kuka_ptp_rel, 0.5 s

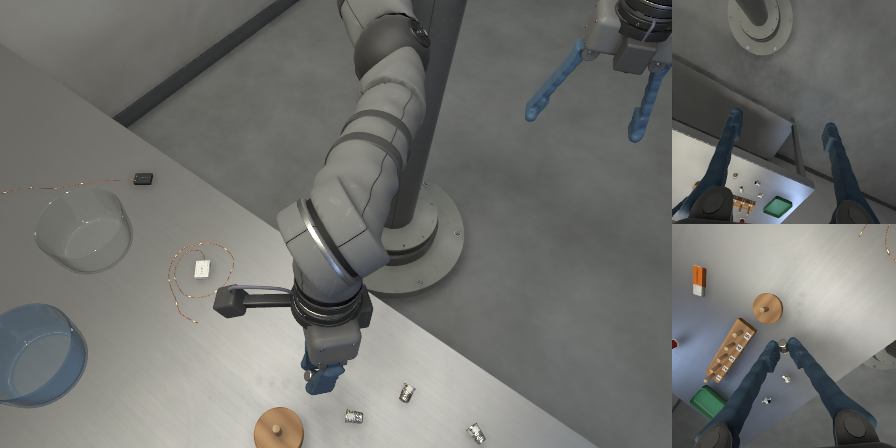R joints 73 -8 48 49 -12 -117 -82, 729 -378 102, 15 -11 -98, -99 -3 -14, 14. L joints 93 23 -80 100 139 -125 94, 489 45 203, 0 0 -100, 47 88 0, 124. Camera 897 -393 692, -53 11 -84, 20 98 0

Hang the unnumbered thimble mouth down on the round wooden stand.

R: PTP_REL {A1 -5.51, A2 1.78, A3 -16.45, A4 -4.31, A5 -8.23, A6 11.62, A7 -3.94}
R: GRIP(13.7)
